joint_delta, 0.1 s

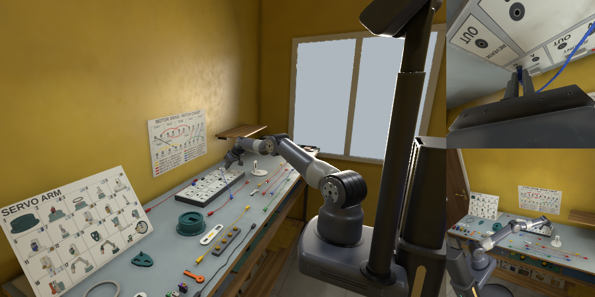R joints 35 83 13 13 47 -21, 756 -439 61, 58 -21 -79, 33 94 0, 11. Torso joints 525. Base. Camera 10 879 606, 49 -83 -27, -87 -50 -3

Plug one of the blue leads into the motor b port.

R500507500499500500489 B500500500
